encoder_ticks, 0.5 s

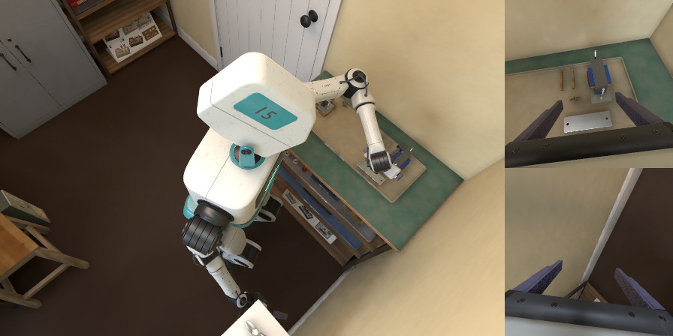R joints -9 0 24 51 -107 27 7, 344 -300 412, 62 14 -77, -78 11 -61, 128. L joints 77 52 -89 107 -128 102 122, 494 367 859, 21 50 -84, 92 -38 1, 128. Torso joints 329. Base. Camera 257 -356 2038, -18 37 -91, 90 44 0
1941,2045,2323,2632,835,2352,2126,128,2929,2635,1041,3262,591,3209,3431,128,329,0,0,2048

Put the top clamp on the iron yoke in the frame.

1941,2044,2323,2632,835,2352,2126,128,2906,2610,1040,3320,595,3254,3510,128,329,0,0,2048
